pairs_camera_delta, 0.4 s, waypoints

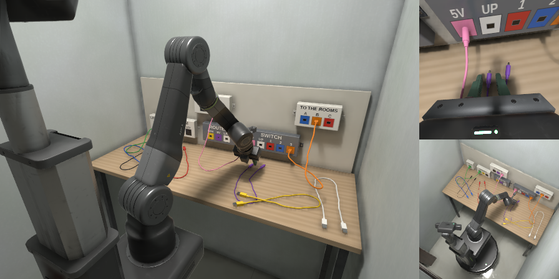R 191 102 1083, 32 53 79, 87 18 -47, 30. Base. Camera 555, -2 -92 -39

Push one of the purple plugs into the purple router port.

position x=+1 y=+13 z=+6 rotation rx=+0.2 ry=-0.5 rz=-0.5 | base forward=+0 left=+0 turn_left=+0.0
